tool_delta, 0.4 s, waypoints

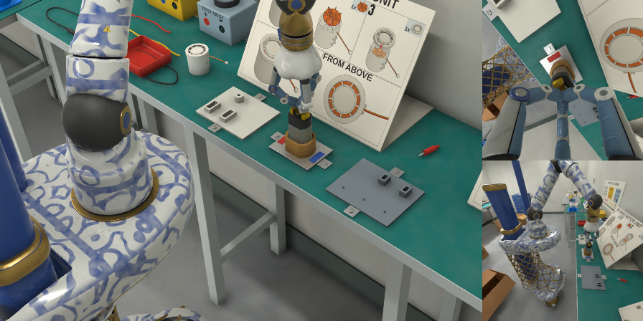R 54 911 1153, 1 100 1, 97 -1 -26, 0, tips 0 -7 132, 7 4 133, -6 4 133. Base. Camera 1031, -5 67 74, 100 7 0

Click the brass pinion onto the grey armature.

R531482440500500500559t500469507i526516506m473515506 B500500500
